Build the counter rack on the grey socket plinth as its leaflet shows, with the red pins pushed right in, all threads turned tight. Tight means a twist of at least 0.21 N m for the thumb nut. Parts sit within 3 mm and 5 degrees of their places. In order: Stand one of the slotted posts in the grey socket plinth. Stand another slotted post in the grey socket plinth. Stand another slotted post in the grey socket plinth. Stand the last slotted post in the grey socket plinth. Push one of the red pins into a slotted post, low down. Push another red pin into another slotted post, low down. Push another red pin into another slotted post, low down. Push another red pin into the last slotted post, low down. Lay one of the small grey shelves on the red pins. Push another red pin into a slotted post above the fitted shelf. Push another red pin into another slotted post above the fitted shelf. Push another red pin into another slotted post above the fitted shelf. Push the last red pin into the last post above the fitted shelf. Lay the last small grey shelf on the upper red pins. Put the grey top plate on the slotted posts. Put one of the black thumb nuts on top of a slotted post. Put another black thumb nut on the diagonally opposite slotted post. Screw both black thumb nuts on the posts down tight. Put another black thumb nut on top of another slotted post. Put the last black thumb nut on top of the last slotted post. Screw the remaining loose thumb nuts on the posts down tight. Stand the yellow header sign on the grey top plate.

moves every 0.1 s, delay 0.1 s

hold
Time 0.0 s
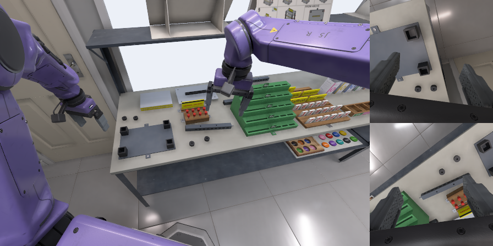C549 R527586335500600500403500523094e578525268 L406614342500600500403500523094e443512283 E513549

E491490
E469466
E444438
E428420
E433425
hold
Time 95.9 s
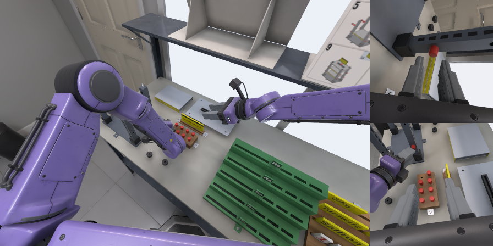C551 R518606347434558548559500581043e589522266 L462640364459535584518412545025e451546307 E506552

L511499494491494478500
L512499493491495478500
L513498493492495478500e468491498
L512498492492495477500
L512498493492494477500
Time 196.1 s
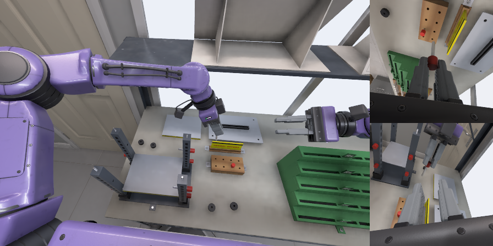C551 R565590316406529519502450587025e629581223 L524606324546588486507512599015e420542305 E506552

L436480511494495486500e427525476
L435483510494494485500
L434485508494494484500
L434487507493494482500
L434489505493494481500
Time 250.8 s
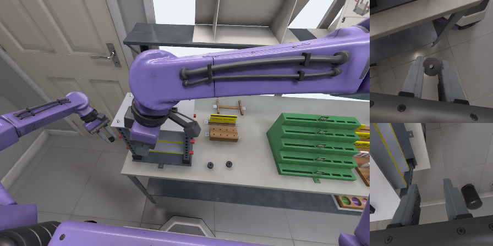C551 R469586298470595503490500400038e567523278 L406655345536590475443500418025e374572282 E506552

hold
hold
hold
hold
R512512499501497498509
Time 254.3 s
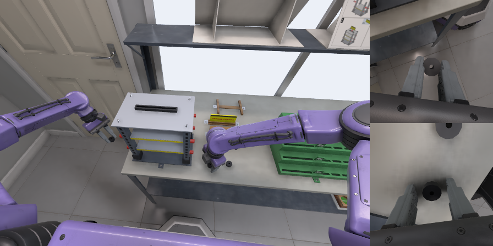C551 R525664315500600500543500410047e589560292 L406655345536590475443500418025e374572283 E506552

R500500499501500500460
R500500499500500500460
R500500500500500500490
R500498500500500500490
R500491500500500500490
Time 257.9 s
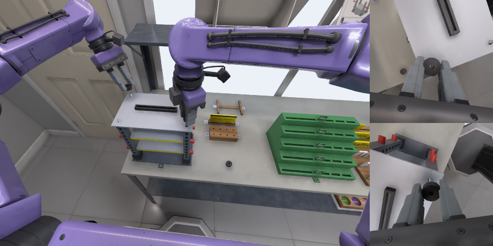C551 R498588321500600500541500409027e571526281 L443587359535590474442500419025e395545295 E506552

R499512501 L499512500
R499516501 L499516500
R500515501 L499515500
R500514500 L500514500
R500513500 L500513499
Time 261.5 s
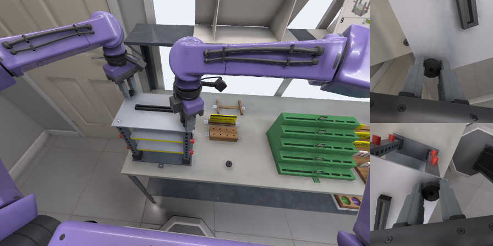C551 R497595322500600500541500409027e571528282 L443595360500600500442500419025e394540291 E506552

R500502500500534500500e494490492 L500500501500534500500
R500502500500555500500 L500500500500555500500
R500502500500567500500 L500500500500567500500e493518506
R500502500500571500500 L500500500500570500500
R500502500500572500500 L500500500500571500500e495518506
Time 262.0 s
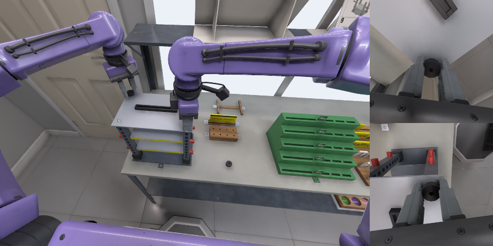C551 R497595322500600500494500400027e567523278 L443595360500600500410500456025e393544293 E506552

R500502500500572500500 L500500500500571500500
R501502500500572500500e474482477 L500500500500571500500e496519506
R501502500500572500500 L500500501500571501500
R501502500499572500500 L500500501500572501500e498519507
R500502500499572501500 L500500500500572501500
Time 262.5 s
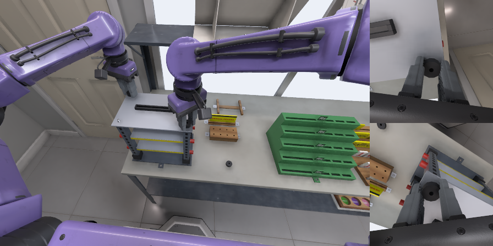C551 R497595322500600501412500452027e557514269 L443595360500600500415500553025e391551295 E506552

R500502500500573501500e475492481 L500500500500572500500e499519506
R500502500500573500500e484496488 L500500500500571500500
R500502500500573500500e493499495 L500500500500571500500
R500502500500572500500e497500499 L500500501500571501500
R500502500500572500500e498500499 L500500501500572501500
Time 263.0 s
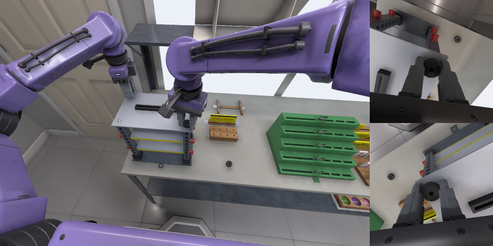C551 R497595322500600501413500550027e549511262 L443595360500600500500500600025e390559297 E506552

R500502500500560500500e497500499 L500500500500559501500
R500502500500539500500 L500500500500538500500
hold
hold
hold
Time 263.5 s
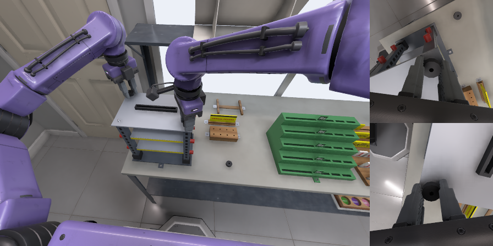C551 R497595322500600501469499595027e547511261 L443595360500600500567500574025e391564299 E506552

hold
R500502500500500500512 L500500500500500500514
hold
hold
hold
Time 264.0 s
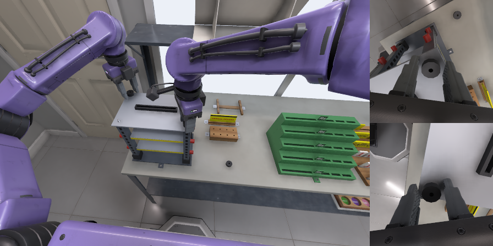C551 R497596322500600501470499595039e547511261 L443595360500600500568500573039e391564299 E506552

R500499499500496500500 L500500500500497500500
R500499499500478500500 L500500500500485500500
R500500500500456500500 L500500500500471500500
R501500500500440500500e528509522 L500500500500459500500
R501500500500432500500 L501500500500454500500
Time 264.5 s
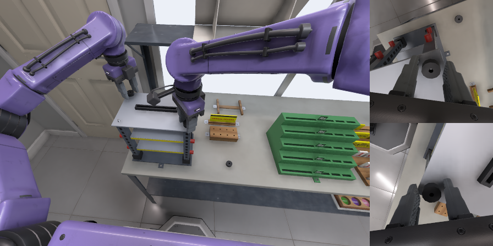C551 R497596322500600501444500583039e550511263 L443595360500600500553500585039e391563299 E506552

R501500500500431500500 L501500500500453500500e500489497
R500500500500430500500 L500500500500453500500
R500500500500431500500e527520525 L500500500500454500500e500492498
R500500500500430500500 L499500500500454500500
R500500501500431500500e524524525 L500500500500454500500
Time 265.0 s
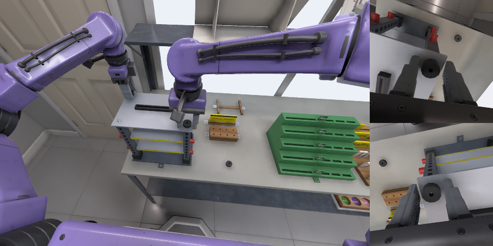C551 R497596322500600500400500499039e562517272 L443595360500600500489500599039e390558297 E506552

R500500501500430500500 L500500500500453500500
R500500500500431500500 L501499500500453500500
R500500500500430500500e517527521 L500499500500453500500e501490497
R500500500500431500500 L500499499500453500500
R500500500501430500500e514530520 L500500499500453500500
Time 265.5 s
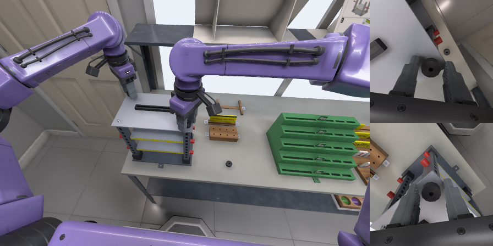C551 R497596322500600500447500415039e570527282 L443596360500600500429500571039e391553296 E506552

R500500500501431500500 L500500500500453500500
R500500499501430500500e510531518 L500500500500453500500
R501500500500431499500 L500499500500454500500
R500500500500430499500e506532517 L500499500500454500500e502490497
R500500501500431500500 L500500500500454500500
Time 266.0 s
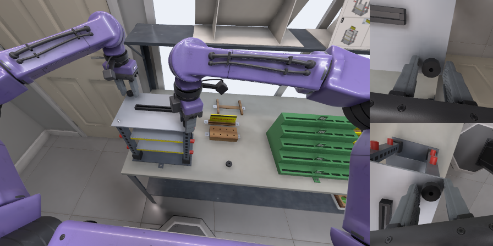C551 R497596322500600500542500409039e575539289 L443595360500600500401500512039e391548294 E506552

R500501500500430500500e504532514 L500500500500453500500
R500501500500431500500 L500500500500453500500
R500501499501430500500e500532512 L500500499500453500500e503490496
R500500500501430500500 L500499499501453500500
R500500500501430500500e498534510 L500499500501453500500
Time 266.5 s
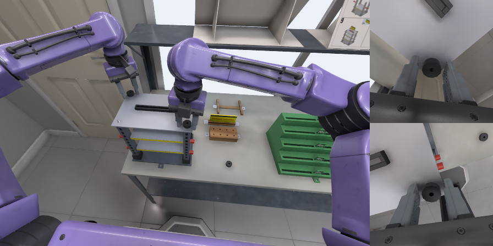C551 R497596322500600500599500486039e576552295 L443596360500600500415500447039e393544293 E506552

R500500500500431500500 L500500500500453500500
R500500500500434500500e494531508 L500500500500456499500
R500500500500453500500 L500500500500469500500
R500500500500474500500 L500500500500483500500
hold
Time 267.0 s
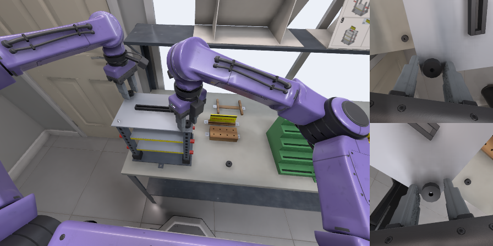C551 R497596322499600500574500568039e575564298 L443596360500600500459500409039e395539291 E506552

hold
hold
R501500500500500500461 L500499500500500500461
hold
hold
hold
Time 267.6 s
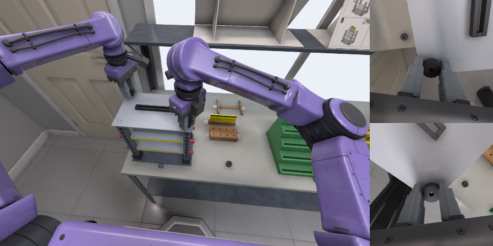C551 R497596322499600500571500570025e575565299 L443596360500600500462500408027e395538291 E506552

R500500500500504500500 L500500500501504500500
R500500499500523500500 L500500499500523500500e495509502
R500500499500545500500 L500500499500545500500
R500500500500563500500e504472493 L500500500500563500500e491520506
R500500500500570500500 L500500500500570500500
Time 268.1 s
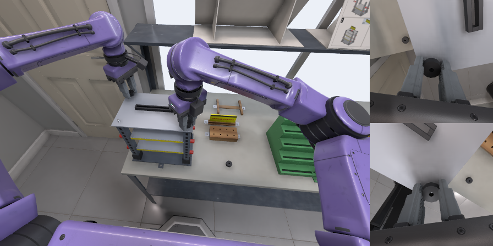C551 R497596322499600500584500555025e575562298 L443595360500600500444500417027e394540291 E506552

R500500500500571500500e502470491 L500500500500571500500e493520507
R500500500500572500500 L500500500500572500500
R500500500500572500500e500470489 L500500500500572500500e495519506
R500500500500572500500 L500500500500572500500
R500500500499571501500 L500500500500572500500e497518506
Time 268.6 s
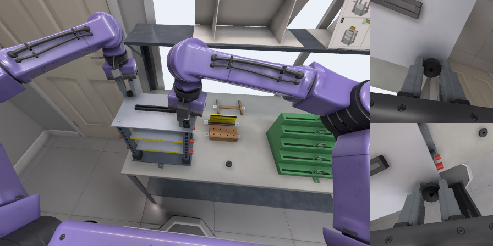C551 R497596322500600501591500458025e576549294 L443596360500600500400500504027e391548294 E506552

R500500500500571501500 L500500500500572501500
R500500500500572501500e495471485 L500500500500572501500e498518506
R500500499500572500500 L500500500500572501500
R500500500500572500500e491472483 L500500500500572500500e499519506
R500500500500572500500 L500500500500571500500
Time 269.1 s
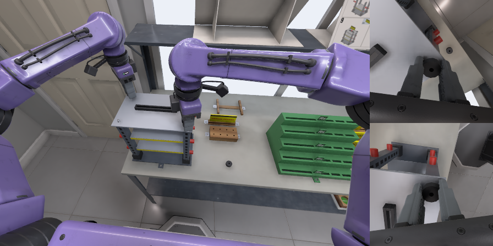C551 R497596322500600500512500401025e574536288 L443596360500600500451500587027e390555296 E506552

R500500500500572500500e487472481 L500500500500571500500
R500500500500572500500 L500500500500572500500e500519505
R500500500500571500500 L500500500500572500500
R500500500500571500500 L500500500500572500500
R500500500500571500500e479476477 L500500500500572500500e502518505
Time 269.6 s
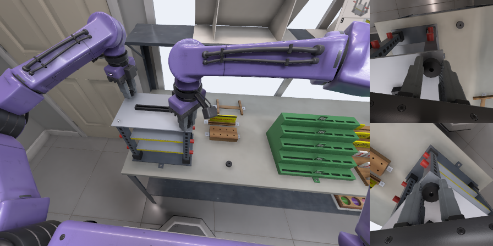C551 R497596322500600501421500439025e568525280 L443596360500600500549500587027e390563298 E506552

R500500500500572501500 L500500500500572500500
R500500500500572501500 L500500500500572500500
R500500500500572501500e473482475 L500500500500572500500
R500500500500572500500 L500500500500572500500e500507500
R500500500500572500500 L500500500500572500500e500502500
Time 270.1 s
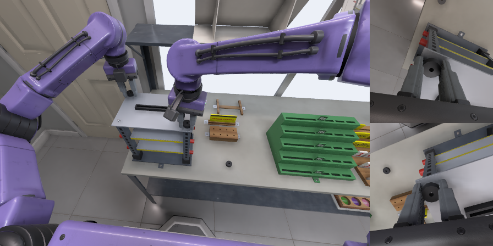C551 R497596322500600500407500535025e558515270 L443596360500600500600500503027e391569300 E506552

R500500500500572500500 L500500500500572500500e499498499
R500500500500572500500 L500500500500572500500
R500500500500571500500 L500500500500572500500
R501500500500568500500 L500500500500568500500
R501500500500549500500e479498485 L500500500500549500500
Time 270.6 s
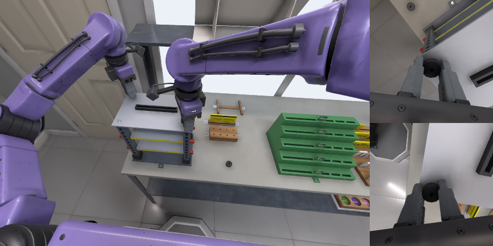C551 R497596322500600500482500598025e545510260 L443596360500600500554500416027e392571301 E506552

hold
hold
hold
hold
R500500500500500500514 L500500500501500500513
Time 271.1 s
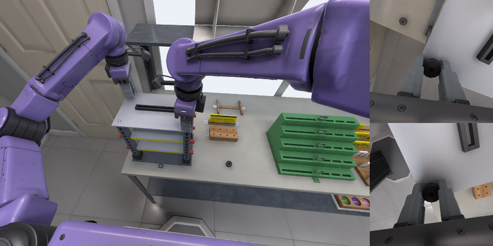C551 R497596322499600500525500597025e540510256 L443596360500600500514500401027e393574301 E506552

hold
hold
hold
R500500499500496499500 L501500500500497500500
R500500499500478499500 L501500500500478500500
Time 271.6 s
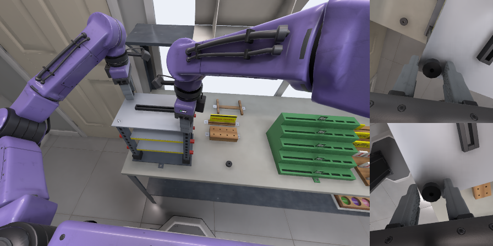C551 R497596322499600500525500597039e540510256 L443596360500600501514500401040e392574301 E506552

R500500499500456500500 L500500500500457500500
R500500500500439500500e529504520 L500499500500440500500
R501500500500432500500 L500499500500433500500
R501500501500431500500 L500499500500431500500e497484496
R500500501500430500500 L500500500500431500500
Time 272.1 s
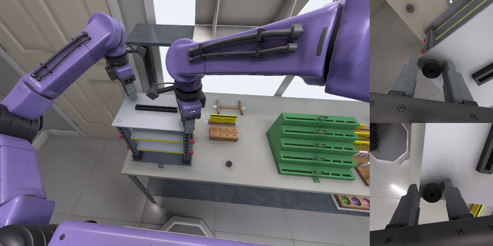C551 R497596321500600500468500595039e548511261 L443596360500600500565500424040e391569300 E506552

R499500500500430500500e531514525 L500500500500431499500
R500500500500430500500 L500500500500431500500
R501499500500431500500 L500499500500431500500
R501499500500431500500e527520524 L500499500500431500500e499483495
R500500500500430500500 L500499500501431500500
